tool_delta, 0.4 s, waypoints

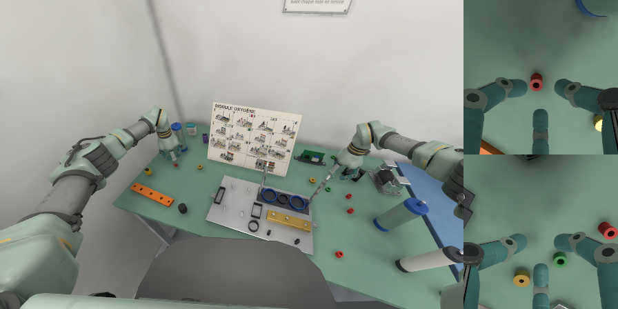R 480 573 429, 0 100 0, -16 0 -99, 34, tips 0 -25 146, 21 13 146, -22 13 147. L -293 576 535, 0 100 0, 54 0 84, 34, tips 0 25 146, 21 -13 146, -21 -13 146. Base. Camera 1492, 0 72 70, 100 0 0

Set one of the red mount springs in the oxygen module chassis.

R551579509500501502501t500499500i500500500m500500500 L500500500500500500501t500500500i500500500m500500500 B500500500
